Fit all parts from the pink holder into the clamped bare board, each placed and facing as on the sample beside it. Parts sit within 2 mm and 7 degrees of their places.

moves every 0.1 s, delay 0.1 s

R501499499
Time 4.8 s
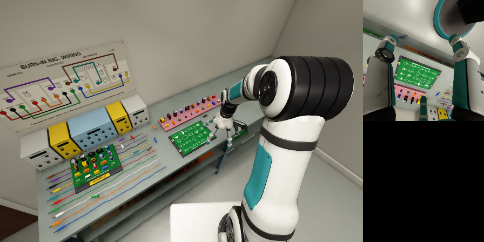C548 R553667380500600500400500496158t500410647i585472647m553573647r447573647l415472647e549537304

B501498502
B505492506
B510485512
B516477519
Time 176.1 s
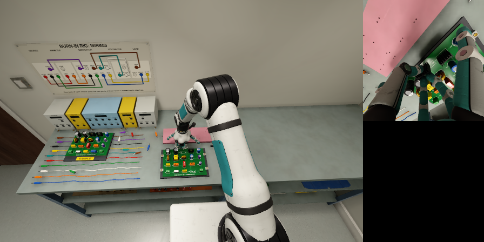C548 R503708386500600500490500400011t500486646i597468641m507511646r492512646l405469642e523563331

R505503491500491500500i496501502m497490495l503501501
R502502497500497500500i496501502l503501501
R501501498
Ri497501501m497489494l502501501
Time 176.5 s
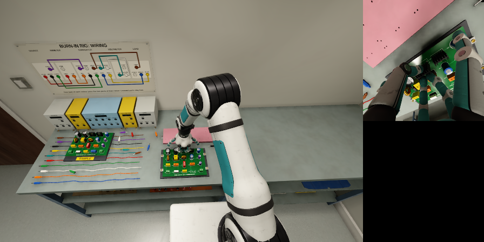C548 R505710383500600500504500400011t500486646i592470644m507511646r492512646l409471644e523561330

hold
hold
R501503500
R501506500
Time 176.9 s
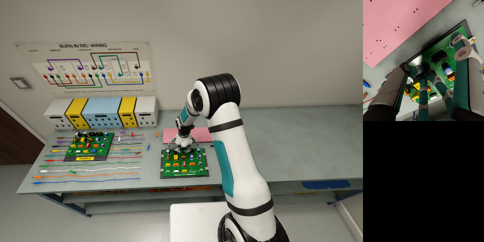C548 R505710383500600500504500400011t500486646i589471645m507511646r492511646l411471645e523562330

R501506499
R501505499
R501504499r502491496
R501503499
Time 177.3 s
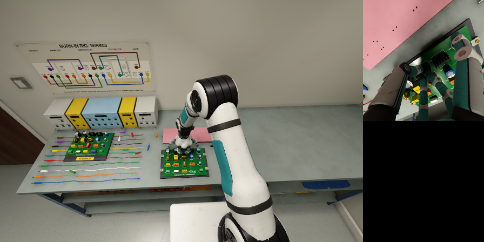C548 R505713383500600500504500400011t500486646i589471645m507511646r492511646l411471645e523564332

hold
R501500499
hold
Rm498489495
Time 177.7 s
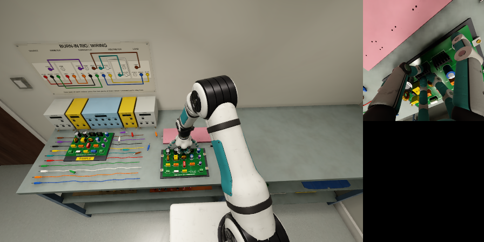C548 R505714383500600500504500400012t500486646i589471645m507511646r492511646l411471645e523564332

Rt500509495m498492496r501494496
Rt500503499m499497499r501498499
Rt500499500m500501500r500501500
hold
Rt500499500m501501500r499501500
hold
Rt500497500m503502500r497502500
Rt500494499i508498496m505505499r496504500l492497496
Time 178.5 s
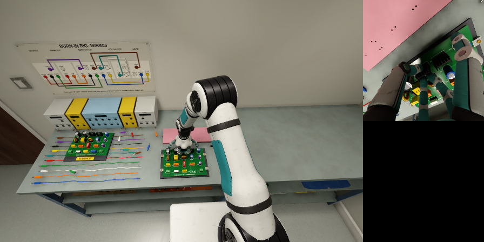C548 R505714383500600500504500400015t500484647i589471645m508513647r491513646l411471645e523564332

Ri513496493m504505500l487495492
Rt500497500i517495490l487495492
R501498500i515495490m501502501l487496491
R501494500i511496491r500501501l489497492
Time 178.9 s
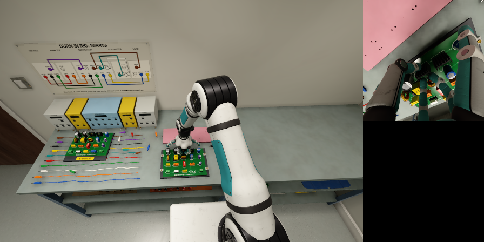C548 R505714383500600500504500400026t500478646i603467637m512517646r488517646l399467638e523564332

R502489499500501500500i507498494l491497493
R506484500500503500500i503499497l494498495
R513483503500506500500i504499496
R528487510500515500500l498499498
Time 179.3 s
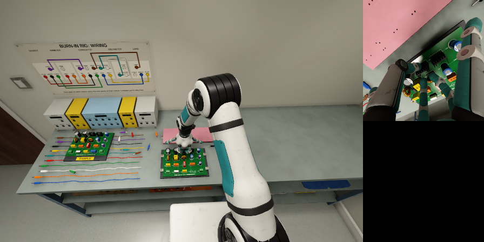C548 R506709383500600500501500400027t500479647i610464632m512518647r488517647l389464631e524562331

R544493516500524500500
R557497520500530500500i502499498
R563499522500533500500
R565499523500534500500
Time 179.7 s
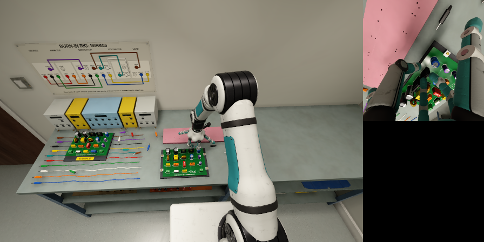C548 R526707391500600500464500407027t500479647i610464632m512518647r488517647l388463629e534560332

R565499523500534499500i504499496
R565499523500535499500
R565499523500535499500
R565500523500534500500
